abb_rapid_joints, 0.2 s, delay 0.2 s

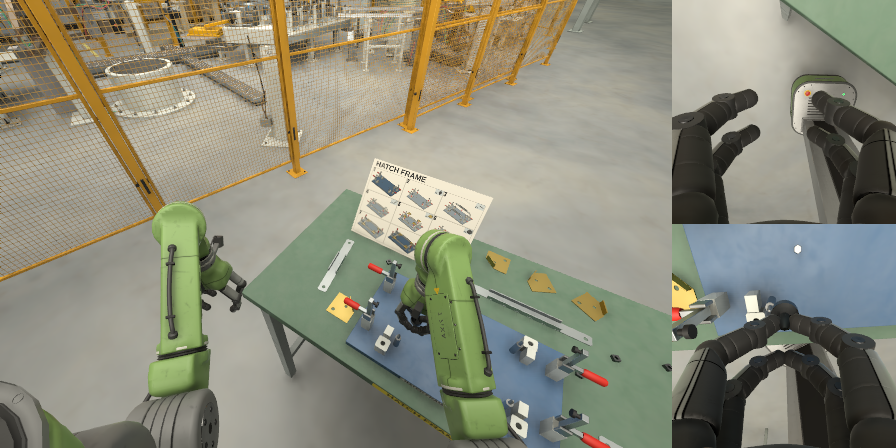R joints -6 -36 90 61 115 153 -117, 429 -163 1045, 0 -1 -100, -52 -85 1, 5, tips 18 -9 146, 18 12 146, -18 6 145, -18 -6 145. L joints 16 -31 96 52 71 -161 145, 436 298 1081, 0 0 -100, 0 -100 0, 46, tips 18 31 147, 18 -31 147, -18 -31 147, -18 31 147. Torso joints 821. Base. Camera 114 6 1671, 71 4 -70, 6 -100 0
T_ROB_R: MoveAbsJ [-5.9,-36.1,89.9,61.1,114.8,153.4,-117.4], vmax, fine, tool0;
T_ROB_R: g_MoveTo 4.8;
T_ROB_R: Set_thumb [18.4,-9.3,146.2];
T_ROB_R: Set_index [18.4,11.5,146.0];
T_ROB_R: Set_middle [-18.4,5.5,145.3];
T_ROB_R: Set_ring [-18.4,-5.5,145.3];
T_ROB_L: MoveAbsJ [15.8,-31.1,96.3,52.0,71.1,-160.7,145.4], vmax, fine, tool0;
T_ROB_L: g_MoveTo 46.2;
T_ROB_L: Set_thumb [18.4,31.4,146.9];
T_ROB_L: Set_index [18.4,-30.8,146.6];
T_ROB_L: Set_middle [-18.4,-30.8,146.6];
T_ROB_L: Set_ring [-18.4,30.8,146.6];
Set_torso [821.1];
Set_base [0.0,0.0,0.0];

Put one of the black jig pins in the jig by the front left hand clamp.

T_ROB_R: MoveAbsJ [-16.8,-31.8,73.7,70.0,121.4,146.1,-102.3], vmax, fine, tool0;
T_ROB_R: g_MoveTo 0.0;
T_ROB_R: Set_thumb [18.4,0.3,142.0];
T_ROB_R: Set_index [18.4,-2.6,140.1];
T_ROB_R: Set_middle [-18.4,-6.5,139.2];
T_ROB_R: Set_ring [-18.4,6.5,139.2];
T_ROB_L: g_MoveTo 46.4;
T_ROB_L: Set_index [18.4,-31.1,146.6];
T_ROB_L: Set_middle [-18.4,-31.1,146.6];
T_ROB_L: Set_ring [-18.4,31.1,146.6];
Set_base [0.0,0.1,0.0];
